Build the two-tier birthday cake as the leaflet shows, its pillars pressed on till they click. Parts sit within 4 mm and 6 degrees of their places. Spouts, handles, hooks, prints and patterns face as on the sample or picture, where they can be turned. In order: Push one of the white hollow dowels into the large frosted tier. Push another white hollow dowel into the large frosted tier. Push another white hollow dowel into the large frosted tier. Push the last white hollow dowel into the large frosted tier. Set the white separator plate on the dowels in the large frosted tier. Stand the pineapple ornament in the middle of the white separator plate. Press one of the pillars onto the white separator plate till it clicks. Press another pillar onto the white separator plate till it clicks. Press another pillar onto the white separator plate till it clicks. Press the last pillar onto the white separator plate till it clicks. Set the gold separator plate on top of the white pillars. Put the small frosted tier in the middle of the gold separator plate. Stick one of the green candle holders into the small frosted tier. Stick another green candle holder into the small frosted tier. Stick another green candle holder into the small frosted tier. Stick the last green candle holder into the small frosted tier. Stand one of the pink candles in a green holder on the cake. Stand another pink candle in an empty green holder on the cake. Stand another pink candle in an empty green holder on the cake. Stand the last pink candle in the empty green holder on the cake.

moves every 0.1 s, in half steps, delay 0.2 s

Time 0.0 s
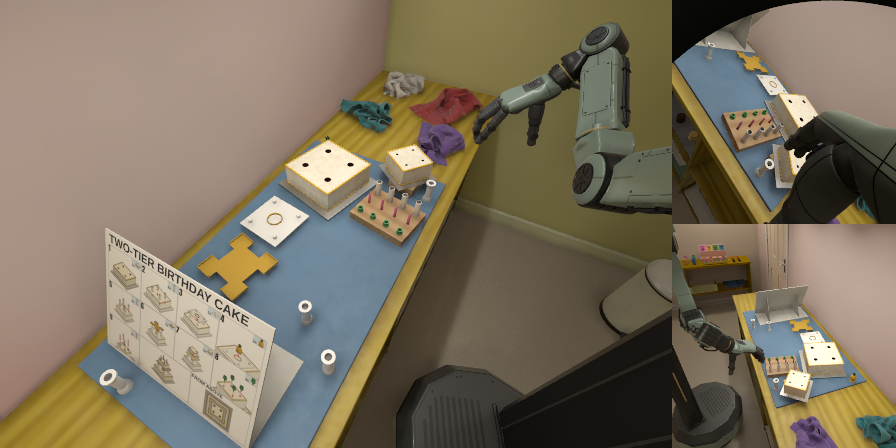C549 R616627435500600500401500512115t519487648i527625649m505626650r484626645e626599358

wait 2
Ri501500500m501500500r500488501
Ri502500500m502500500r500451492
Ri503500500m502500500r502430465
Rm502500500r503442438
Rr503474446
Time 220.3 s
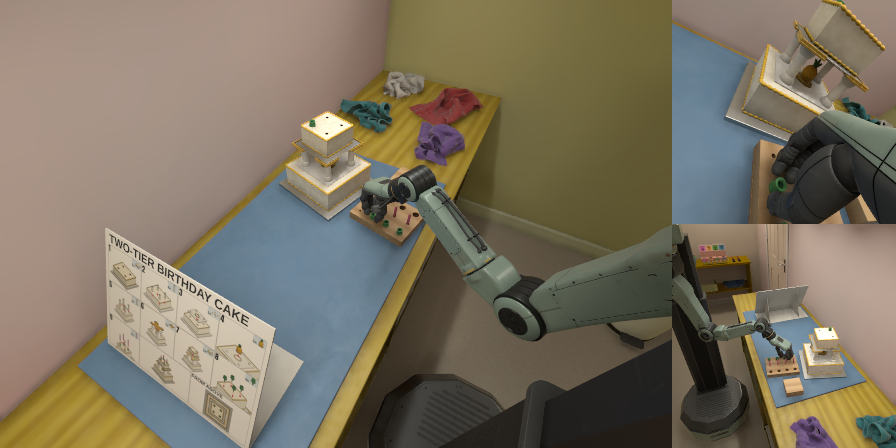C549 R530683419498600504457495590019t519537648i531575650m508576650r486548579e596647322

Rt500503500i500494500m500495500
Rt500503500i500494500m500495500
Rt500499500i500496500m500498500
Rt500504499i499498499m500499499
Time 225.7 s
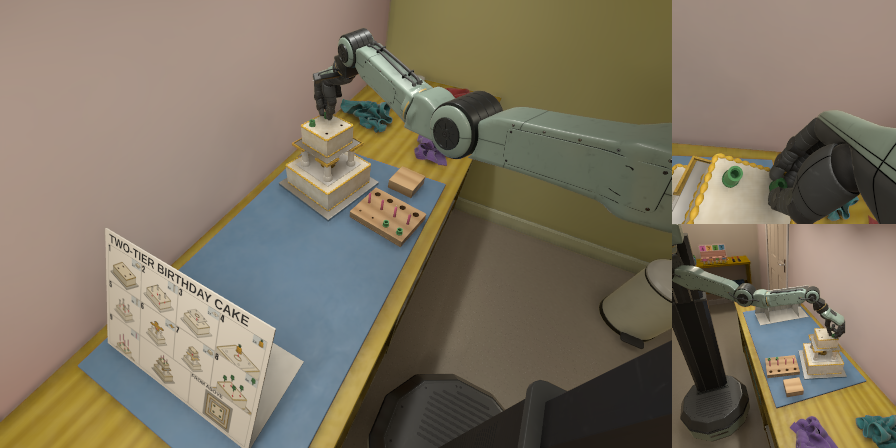C549 R495631477497600504457495590009t519540649i531567651m508569650r486551568e560581378

R500494500i500502500m500502500
R502478499t500495500i500506500m500506500r500500501
R501460497t500491499i500512499m500510500r500499506
R507452489t500494500i500509500m500507501r500499506
R515456477t500498500i500505500m500503500r500499507
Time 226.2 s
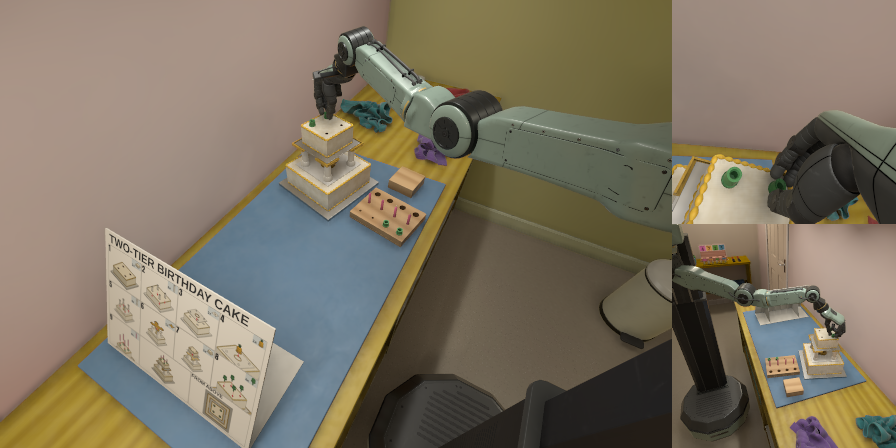C549 R495629477497600504457495590015t519538649i531571650m508572649r486550568e560581378

R524472466t500501500r500499506
R528488460r500499505
R531496457t500501500
R535500451
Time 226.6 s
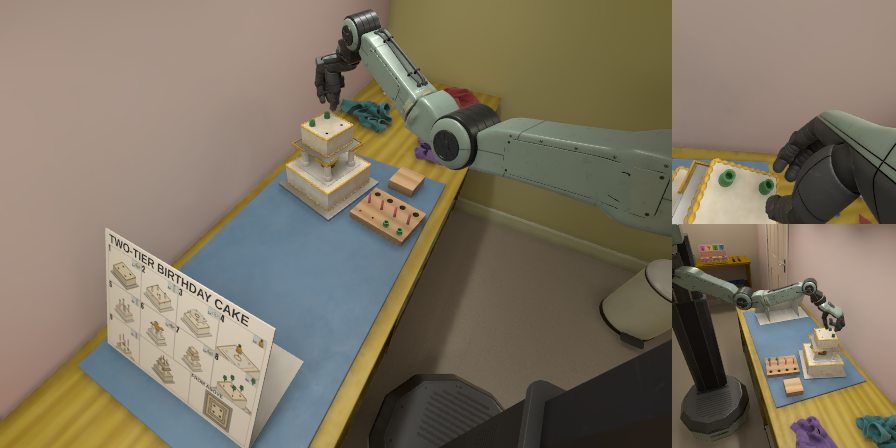C549 R497620473497600504457495590028t519532648i531580650m508579650r486549576e562588376

R542510440
R545520432r500500501
R550530428
R555540422
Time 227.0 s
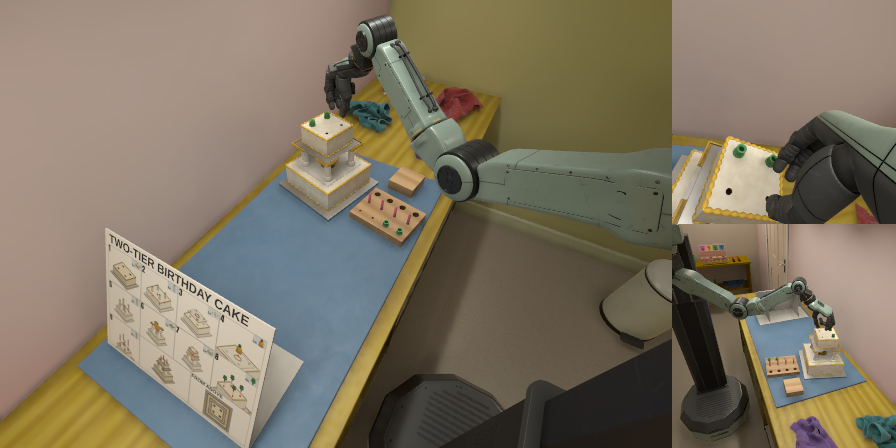C549 R505620462497600505457494590027t519533648i531580650m508579649r486548579e566604369

R556552420
R554560421
R552566426
R549570429
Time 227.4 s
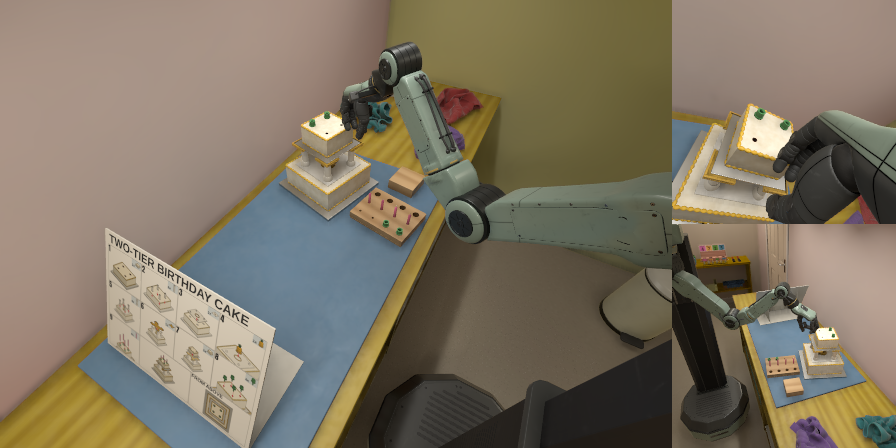C549 R517629445496600505457494590027t519533648i531580650m508579649r486548580e574622357

R546574434
R543580437499500498500
R540584441
R537588444
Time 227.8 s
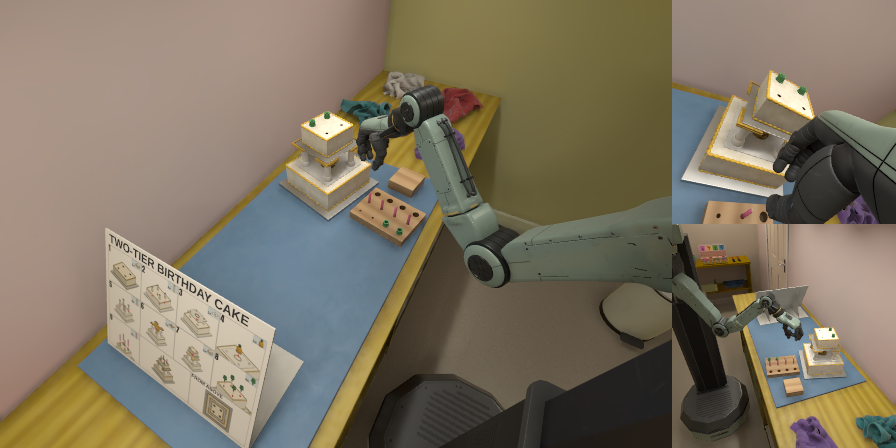C549 R528643429497600505457494590027t519533648i531580650m508579649r486548580e585637342

R535590451
R531590457
R522576466499500498500
R513560478
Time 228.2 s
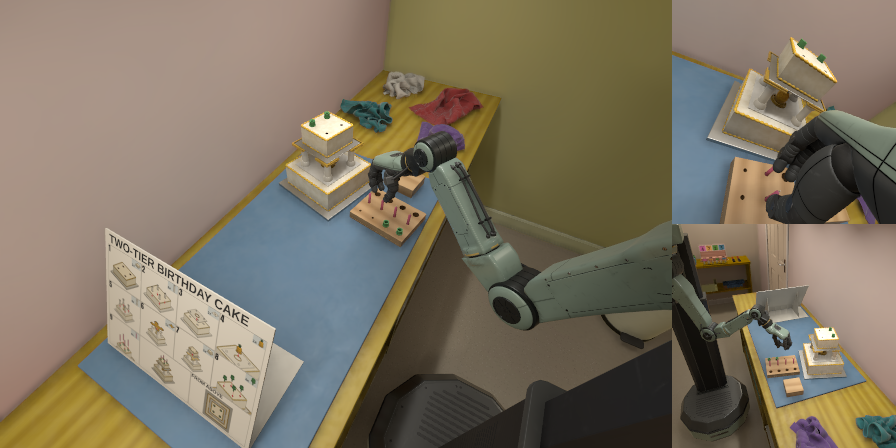C549 R536663417497600505457495590027t519533648i531580650m508579649r486548580e596646325

R509540488
R504524494
R501512497
hold
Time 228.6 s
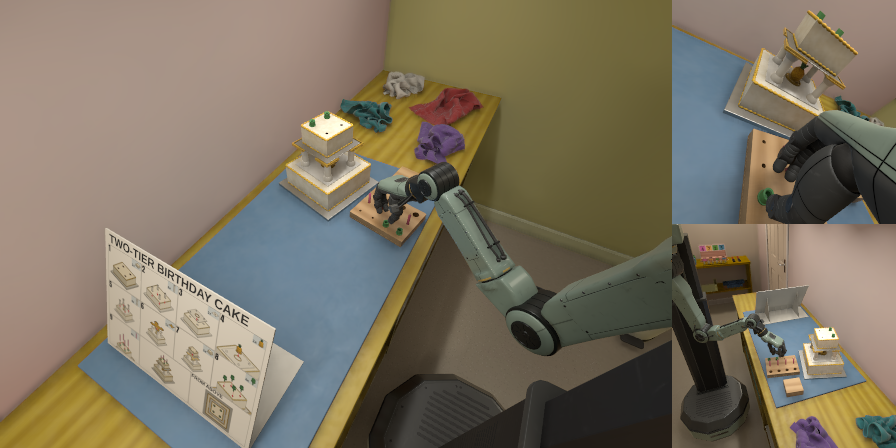C549 R540676412498600504457495590027t519533648i531580650m508579649r486548580e601649316

hold
R500498500
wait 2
R500498500
hold
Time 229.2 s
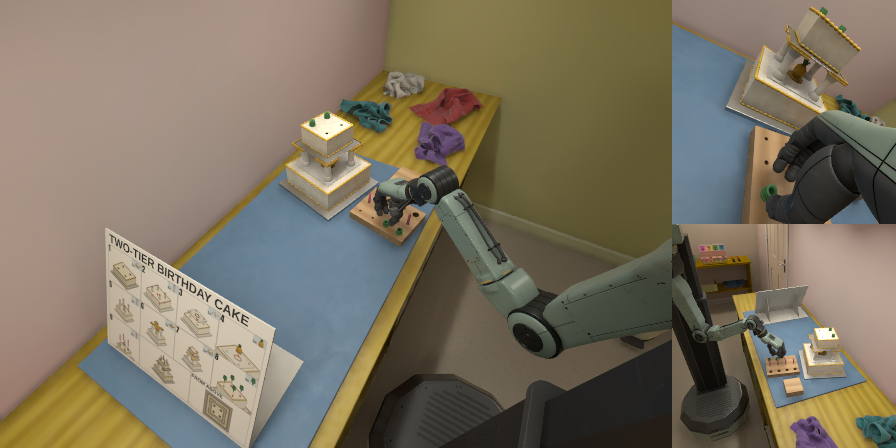C549 R540678411498600504457495590027t519533648i531580650m508579649r486548580e602650315

hold
hold
R502508499
R502518499
R501524497
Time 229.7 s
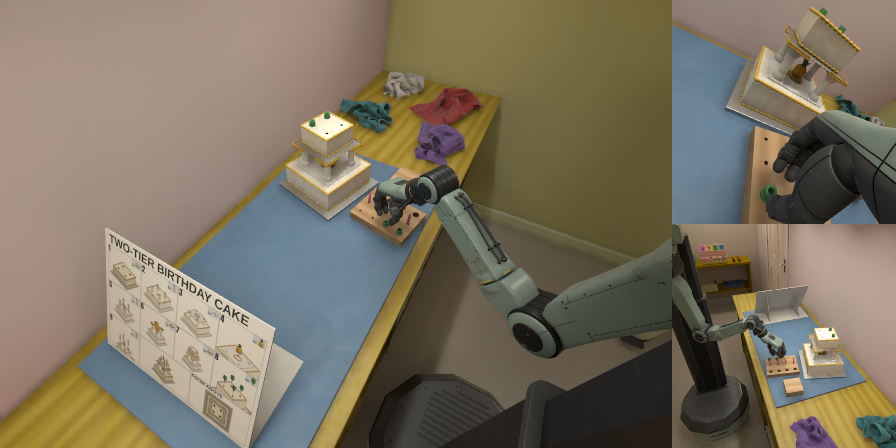C549 R540677411498600504457495590027t519533648i531580650m508579649r486548580e602650315

R501522497
R500516500
R500510500
R500506500
